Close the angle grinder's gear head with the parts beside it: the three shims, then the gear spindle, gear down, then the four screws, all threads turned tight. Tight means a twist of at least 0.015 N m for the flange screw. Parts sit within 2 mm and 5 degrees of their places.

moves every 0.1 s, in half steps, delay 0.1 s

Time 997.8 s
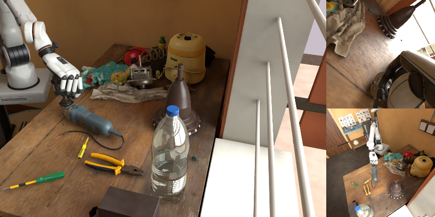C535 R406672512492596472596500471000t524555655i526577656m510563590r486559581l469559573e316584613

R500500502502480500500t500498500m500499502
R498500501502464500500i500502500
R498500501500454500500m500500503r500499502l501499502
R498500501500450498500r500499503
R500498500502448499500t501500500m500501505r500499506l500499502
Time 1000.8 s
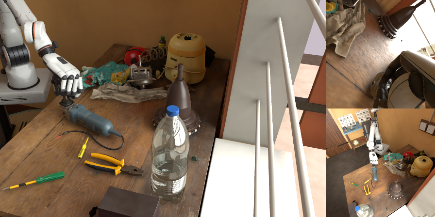C535 R406672512493596472597500476000t524555655i526578656m509562593r486558583l469558575e317584612

R498500501500454500500l501500500
R498500501502448500500m500499504r500499503l501499503
R498498500502446499500i500501500m500497506r500498504l501498506
R498500500502446499500m500497506r500498504
R500500500502464499500t501499500m500500503r500500503l500499505
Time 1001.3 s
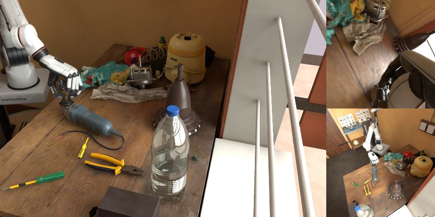C535 R407672512506595471598501522000t523554655i526580656m509560598r487556588l470556580e320586604

R500500500m500500503r500500503
R500498502502498500500m500501503l500500503
R500500502r499500502
Rt500502500i500499501m499502504r499501503
Rt500505500i500496501
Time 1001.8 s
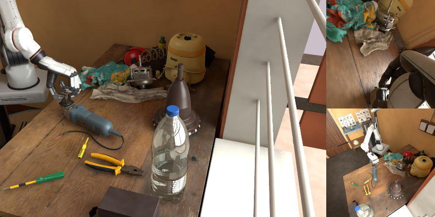C535 R407672512509596472595500533000t524553655i526580656m509560603r486556592l469555584e321586601

R500498502500504500500i500495500
R500498502500522500500t500504500i500495499
R502500500500540500500t500501499i500498499m500501500r500501500
R502502500500550500500t501503497i501496497m500501497r500501497l501500497
R500502500500554502500t501505496i501495496m500500495r500500496l501501496
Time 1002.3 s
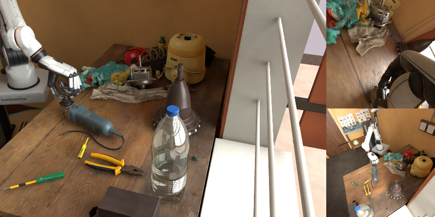C535 R407672512503596472599500512000t524556655i526577657m509561605r486557593l469556585e319585607

R500500502498550501500i501495497m500500495r500500496
R500500502496548499500m500500495r500500496l501501496
R500498502496538499500m500500496r500500496
Rm500500496r500501496l501501497
R500498500498504500500m500500496r500501496l500501497
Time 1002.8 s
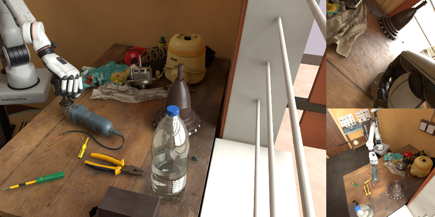C535 R406672512491596473596500470000t523556654i527577656m509562597r486557587l470557578e316584612

Rt502505498i500496499m500500496r500501496l500501497
Rt502503499i500498500m500500496r500501496l500501497
Ri500499500m500501498r499502498
Rm500501501r499502500l501500500
Rt501502499r500501501
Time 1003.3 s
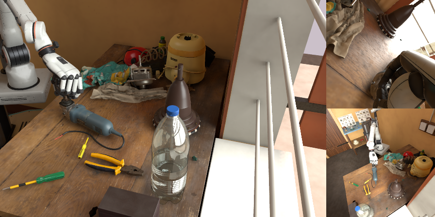C535 R406672512492596473595500470000t524555655i526577656m509563592r486559582l470559574e316584613

R500500502t500501500m500500501r500499500l500500501
R500500502500498500500t500499500i500501500m500499499l500500499
R498500501500484502500t500498500l500500499
R498500501500466500500i500502500
R498500500500458500500
R498498500500456498500
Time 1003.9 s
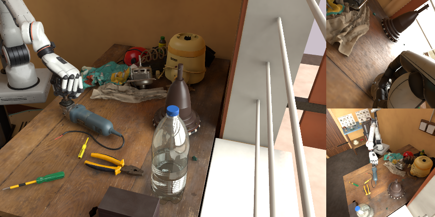C535 R406672512496596471599500487000t524554655i526579656m509562592r486558582l469558574e317585610

R500498500502454499500i500501500m500500503r500499503l500499502
R500498498502456499500m500500506r500500504l501498505
R500500500502470500500m500500508r500500505l501498505
Rm500500507r500500505l500500504
Rm500500507r500501505l500500504
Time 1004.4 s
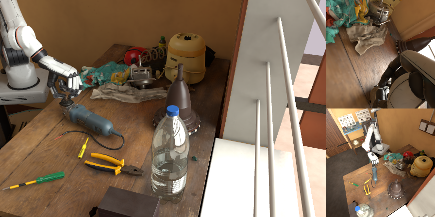C535 R407672512506596471598500522000t524554655i526580657m509561599r486558587l469556579e320586604

Rm500500503r500500503
Rt500502500i500499500m500501503r500499505l501499504
Rt500505500i500495500
R498500500500502500500
R500500500500512500500t500499500i500495500
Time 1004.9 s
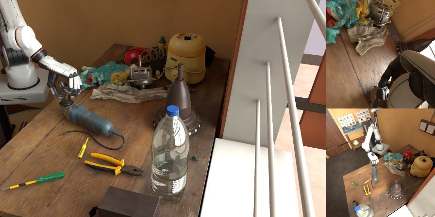C535 R407672512506596472598500521000t524556655i526577657m509562605r486557594l470556585e320586604

R500500500500524500500t500502498i500498498r500500499l500500499
R500500500500528500500t501506496i501495496m500500497r500500496l501501497
R500500502498530500500t502511495i502492495m500500495l501501496
R500500502498532500500r500500496l501501496
R500498500498530500500t502511495i502491495m500500495r500500496l501501496
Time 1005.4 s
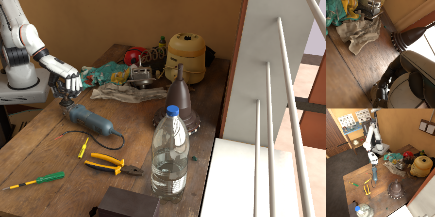C535 R407672512499596472600500497000t524556655i527577657m509562601r486557590l470556581e318585609

R500500500498520500500m500500496r500500496
Rm500500496r500501496l500501497
Rm500500496r500501496l500500497
Rm500500496r500501496l500501497
Rt502509496i501492496m500500497
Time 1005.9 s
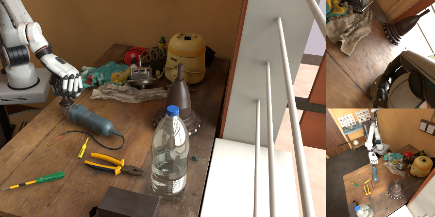C535 R406672512496596471599500485000t524556655i527577656m509562594r486558584l470558576e317584611

R500500502500498500500t501504498i500497498m500500501r499500500l500501500
R500500502500496500500t500499500i500501500m500500503r500500502l500499502
R500500502500482500500l500499502
R500498502500466500500t500497500i500502500
R498498500500458500500
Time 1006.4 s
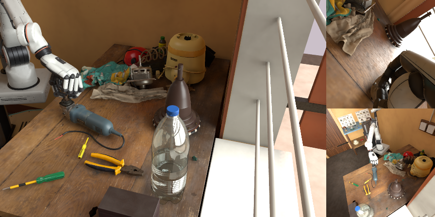C535 R407672512499596471600500495000t524555655i527578656m509562595r486558584l469558576e318585609

R498498500502454500500m500500501r500500501l501500501
R500500500502452500500m500500505r500499503l501498503
R500500500502456499500t501500500i499501500m499500507r499500505l501498504
R498498500502470499500m499500507r499501505l501498504
R500498500502488500500m500500503r500501504l500500502
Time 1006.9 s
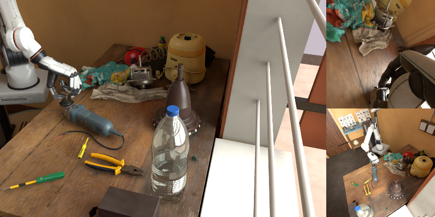C535 R407672512511595472593500536000t524553655i526580656m509562601r486557589l470556580e322587600

Rm500500502r500500503l500500502
Rm500500502l500500502
Rt500502500i500498500r500499502l500500503
Rt500505500i500495500
R498498500500504500500
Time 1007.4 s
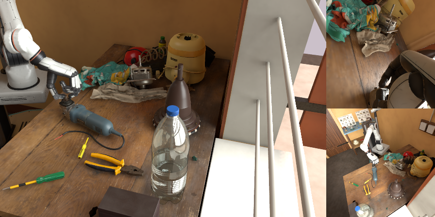C535 R407672512511596473592500538000t524554655i526579657m509561605r486557593l469555585e322587599

R500498500500518500500t500499500i501495500
R501500502500534500500t500501499i500499499l501500499
R500500502498544500500t501505497i501496497m500500497r500501497l501500497
R500500502498548500500t501509495i501493495m500500495r500500496l501501496
R500498502498548500500t502510495i502491495r500500496l501501496
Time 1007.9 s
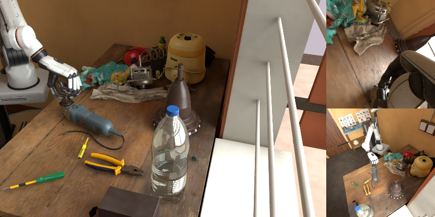C535 R407672512502596472600500507000t524555654i526577656m509562602r486557591l470556582e319585606

R500498502498546501500m500500495r500500496l501501496
R500498502498530500500t502510495m500500496r500500496l501501497
R500498502498510500500m500500496r500501496l500501497
Rm500500496r500501496l500500497
Rm500500496r499501496l500501497
